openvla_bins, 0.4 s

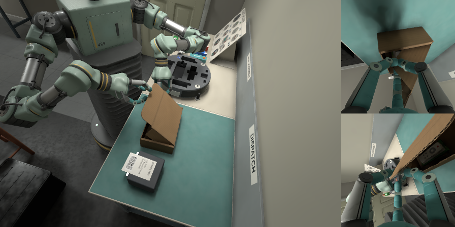R -102 -87 648, 74 11 66, -65 34 67, 30, tips 0 -23 147, 20 12 147, -20 11 146. L -41 -78 792, 0 94 35, 96 -10 26, 2, tips 0 6 146, 6 -3 145, -10 -9 149. Base. Camera 710, 11 -59 -80

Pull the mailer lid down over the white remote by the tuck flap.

138 137 137 128 128 128 54 128 128 128 128 128 128 128 128 128 128 128 128 128 128 128 0 128 128 128 128 128 128 128 128 128 128 128 128
